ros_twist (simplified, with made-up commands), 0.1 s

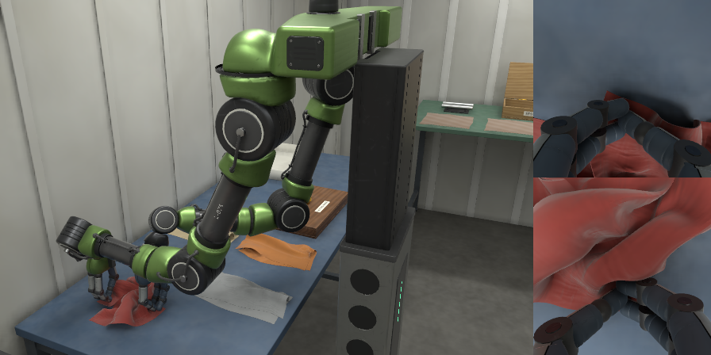R 433 148 878, 0 -2 -100, -8 -100 2, 0, tips 0 -4 145, 12 3 147, -12 4 146. L 584 164 877, 0 1 -100, 3 -100 -1, 0, tips 0 5 145, 12 -3 146, -12 -3 146. Base. Camera -304 1018 1690, 39 -84 -38, -91 -42 -1

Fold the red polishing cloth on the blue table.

right_twist: {linear: {x: 0.000, y: 0.000, z: 0.000}, angular: {x: 0.00, y: 0.00, z: 0.00}}
right_gripper: {position: 0.000}
right_thumb: {thumb_x: 0.000, thumb_y: 0.046, thumb_z: -0.030}
right_index: {index_x: 0.000, index_y: -0.035, index_z: -0.025}
right_middle: {middle_x: 0.000, middle_y: -0.038, middle_z: -0.021}
left_twist: {linear: {x: 0.000, y: 0.000, z: 0.000}, angular: {x: 0.00, y: 0.00, z: 0.00}}
left_gripper: {position: 0.000}
left_thumb: {thumb_x: 0.000, thumb_y: -0.060, thumb_z: -0.034}
left_index: {index_x: 0.000, index_y: 0.053, index_z: -0.028}
left_middle: {middle_x: 0.000, middle_y: 0.053, middle_z: -0.027}
cmd_vel: {linear: {x: 0.000, y: 0.000}, angular: {z: 0.00}}
